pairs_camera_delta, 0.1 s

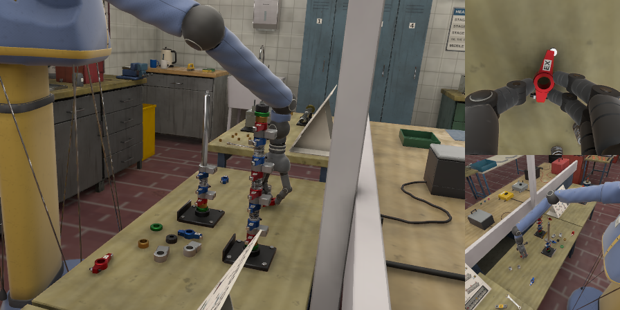R 149 158 1542, -6 96 27, -79 -21 57, 21, tips 0 -22 176, 15 24 178, -15 19 177. Base. Camera 602, 6 -96 -28

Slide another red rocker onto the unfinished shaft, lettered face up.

position x=-9 y=-32 z=-16 rotation rx=+0.1 ry=-1.3 rz=-0.4 grip=-15 thumb thumb_x=+0 thumb_y=+7 thumb_z=-3 index index_x=+0 index_y=-9 index_z=-2 middle middle_x=+0 middle_y=-4 middle_z=-1 | base forward=+0 left=+0 turn_left=+0.0
